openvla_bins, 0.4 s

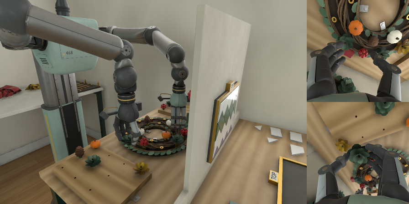R -91 136 638, 0 94 35, -62 -27 73, 48, tips 0 -30 144, 23 27 146, 0 35 147, -23 27 146. L 116 92 824, 1 94 34, 10 -34 94, 69, tips 0 42 145, 23 -42 147, 0 -44 147, -23 -40 147. Base. Camera 470, 0 -94 -34

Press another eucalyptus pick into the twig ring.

179 113 168 128 128 128 67 128 128 128 128 128 128 128 128 128 128 128 128 135 100 199 127 182 147 134 128 128 128 128 129 128 128 130 128 128 128 128 128 128 128
